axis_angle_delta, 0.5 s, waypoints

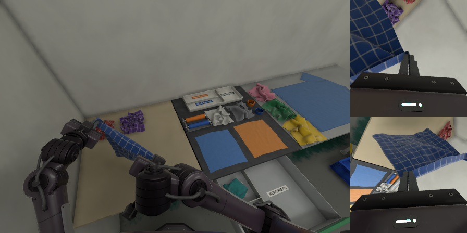R 330 78 1176, 59 18 -79, 30 86 42, 2. L 504 331 1172, 88 7 -48, 23 80 55, 2. Base. Head 0 49. Camera 128 -1 1641, 66 0 -75, 0 -100 0

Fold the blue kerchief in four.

right position: 0.3 0.1 -0.1; rotation: -0.63 0.77 -0.03 0.2; gripper: 0.3
left position: 0.2 0.2 -0.1; rotation: -0.58 0.81 0.06 0.2; gripper: 0.3
